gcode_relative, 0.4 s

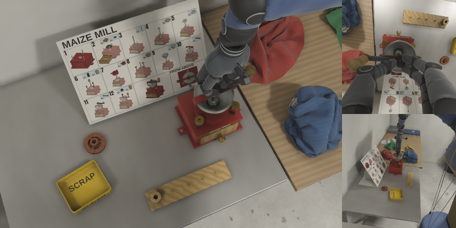R 625 -286 243, 2 8 -100, 8 99 8, 11, tips 0 -16 176, 15 17 177, -15 17 177. Base. Camera 249 66 1213, 35 -19 -92, -50 -86 -1

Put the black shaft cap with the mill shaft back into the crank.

G91 G1 X0.0 Y0.0 Z0.0 A0.0 B0.0 C0.0 S19.4
M100 (thumb) 0.0 -22.3 7.8
M100 (index) 0.0 17.4 5.1
M100 (middle) 0.0 19.0 6.0
